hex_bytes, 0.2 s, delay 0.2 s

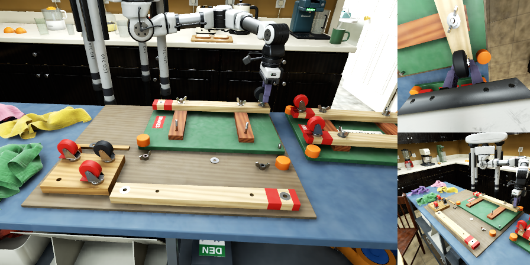R 257 362 828, 0 100 0, 4 0 100, 26. Base. Camera 1263, 1 54 84, 100 -2 0

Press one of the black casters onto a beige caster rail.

7FC7FA882800800800FFF800800800
